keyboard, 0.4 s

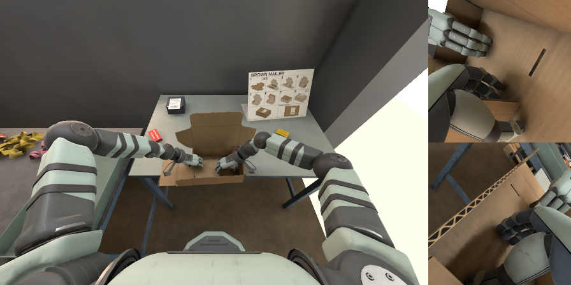R 59 670 337, -1 100 1, -100 -1 -10, 63, tips 13 1 105, 17 77 105, 3 76 105, -11 77 102. L -106 669 369, 0 97 25, -100 0 2, 43, tips 12 -14 105, 18 -75 103, 3 -64 105, -11 -64 102. Base. Head 0 52. Camera 1465, 0 79 62, 100 0 0

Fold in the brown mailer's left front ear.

R> x4 thumb 2 -2 -1 index 0 -3 0 middle 2 -6 -1 L> x7 thumb 0 -4 -1 index 0 7 1
